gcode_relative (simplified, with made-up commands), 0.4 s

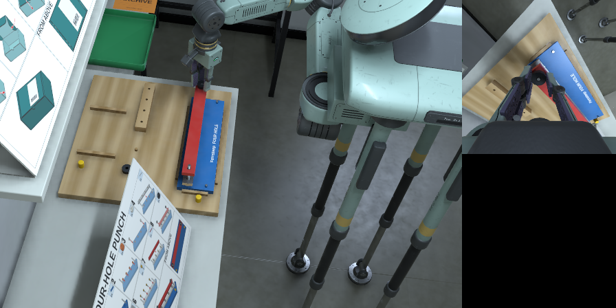R 557 -148 943, 0 0 -100, -78 62 0, 26. Base. Camera 483 1234 2311, -2 -64 -77, -99 -9 10

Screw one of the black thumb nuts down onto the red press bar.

G91 G1 X0.1 Y0.4 Z-0.2 A-0.5 B0.1 C-0.2 S40.6
